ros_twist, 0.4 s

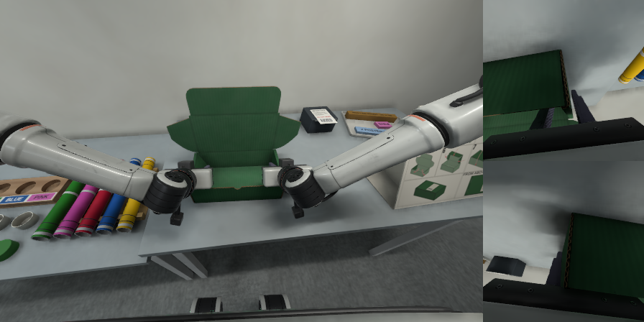R 524 -132 26, 78 1 -62, -3 100 -1, 9. L 506 127 39, 76 -1 -65, 1 100 -1, 41. Base. Camera 146 -2 466, 68 -2 -73, -3 -100 0

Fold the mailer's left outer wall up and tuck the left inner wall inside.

right_twist: {linear: {x: 0.000, y: 0.004, z: 0.000}, angular: {x: 0.00, y: 0.00, z: 0.00}}
right_gripper: {position: 0.007}
left_twist: {linear: {x: 0.023, y: 0.003, z: -0.035}, angular: {x: 0.11, y: 0.09, z: 0.05}}
left_gripper: {position: 0.001}
cmd_vel: {linear: {x: 0.000, y: 0.000}, angular: {z: 0.000}}
